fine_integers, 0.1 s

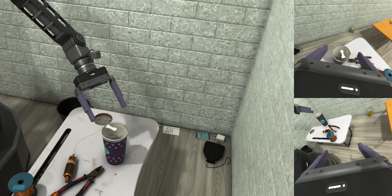R 441 -70 466, 16 76 -63, 93 -33 -17, 110. L 376 544 462, 77 10 -63, 12 -99 -1, 110. Camera 1058 241 1073, -67 45 -60, 53 85 4
44120,-7019,46554,-20056,-12947,-8071,11000,37634,54352,46245,-27761,-1629,-13296,11000

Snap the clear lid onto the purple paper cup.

44117,-7031,46555,-20054,-12947,-8087,11000,36165,54113,48385,-27812,-1617,-13291,11000
